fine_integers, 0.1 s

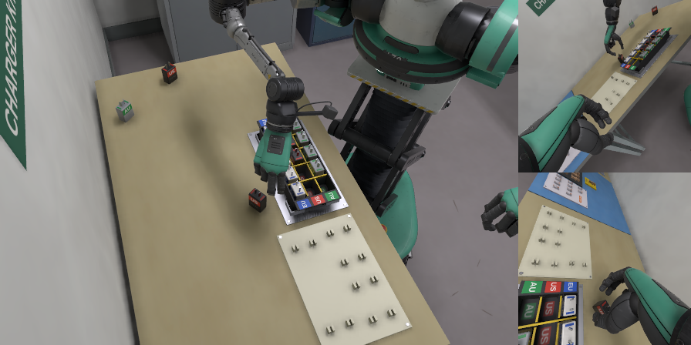R 520 -68 918, -9 -3 -100, 92 38 -9, 40, tips 15 19 124, 24 74 126, 6 75 125, -10 40 66, -22 40 59. L 401 372 1005, 3 -4 -100, -62 78 -5, 13, tips 15 -33 124, 24 -61 126, 6 -61 125, -10 -41 66, -22 -39 60. Base. Camera 1029 246 1751, -48 -35 -80, -60 80 0
52027,-6818,91759,-17152,-25635,1195,4008,1491,1938,12449,2394,7419,12578,602,7473,12544,-977,4003,6572,-2177,3953,5948,40131,37156,100454,-10307,29488,-674,1342,1466,-3280,12419,2367,-6122,12559,627,-6122,12492,-1024,-4055,6597,-2172,-3938,5967,0,0,0

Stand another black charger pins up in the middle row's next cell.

52822,-7386,91424,-15100,-26922,1388,4025,1501,1920,12451,2391,7425,12575,599,7480,12541,-976,4004,6579,-2165,3953,5959,40153,37159,100444,-10308,29490,-674,1368,1462,-3278,12420,2364,-6117,12561,625,-6127,12489,-1027,-4062,6547,-2149,-3940,5965,6,4,4
